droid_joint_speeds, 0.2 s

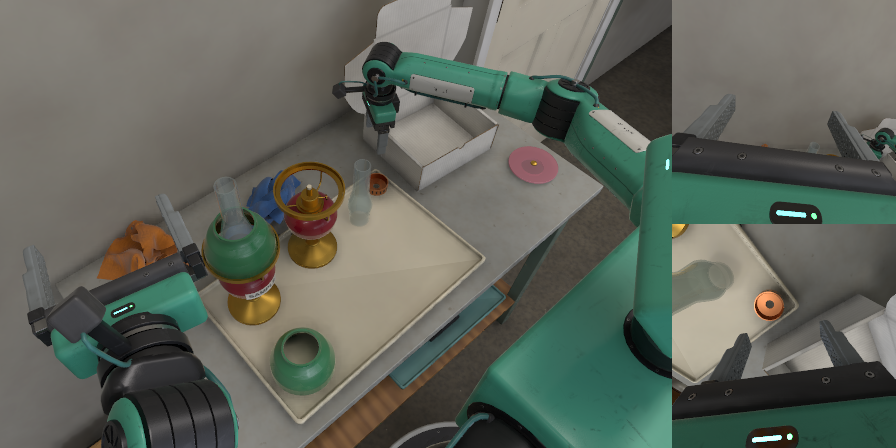R joints 71 31 -73 62 -107 89 -34, 743 -275 172, 0 0 -100, 90 -44 0, 82. L joints 43 66 20 138 -111 80 35, 452 376 690, 98 -19 -7, -19 -98 2, 110. Torso joints 803. Base. Camera 103 391 1101, 44 -37 -82, -64 -77 1

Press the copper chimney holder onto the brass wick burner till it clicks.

[-0.28, 0.02, -0.15, 0.06, -0.06, -0.33, -0.70, 0.26, 0.00, 0.00, 0.00, 0.00, 0.00, 0.00, 0.00, 0.00, 0.000, 0.000, 0.000, 0.00]
